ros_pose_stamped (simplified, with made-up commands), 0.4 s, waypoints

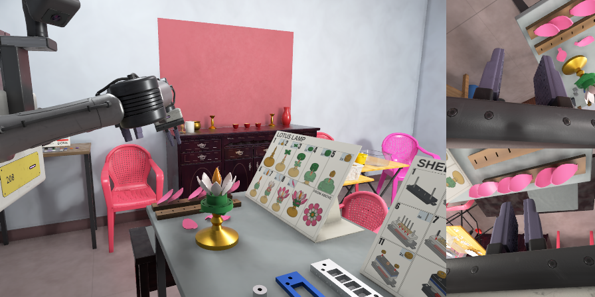R 488 156 1036, 28 0 -96, -96 -3 -28, 12. L 340 322 1034, 24 -11 -97, 87 -42 26, 38. Base. Camera 443 -807 1178, 21 96 -17, 98 -22 0
right_pose: {position: {x: 0.4883, y: 0.1555, z: 1.0362}, orientation: {x: -0.709, y: 0.691, z: -0.099, w: 0.099}}
right_gripper: {position: 0.0116}
left_pose: {position: {x: 0.3396, y: 0.3217, z: 1.0338}, orientation: {x: 0.840, y: 0.527, z: 0.073, w: 0.109}}
left_gripper: {position: 0.0380}
base: {forward: 0.0000, left: 0.0000, turn_left: 0.000}

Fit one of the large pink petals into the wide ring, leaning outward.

right_pose: {position: {x: 0.4886, y: 0.1552, z: 1.0363}, orientation: {x: -0.708, y: 0.692, z: -0.098, w: 0.101}}
left_pose: {position: {x: 0.3398, y: 0.3212, z: 1.0336}, orientation: {x: 0.840, y: 0.527, z: 0.070, w: 0.108}}
base: {forward: -0.0110, left: 0.0593, turn_left: 0.156}
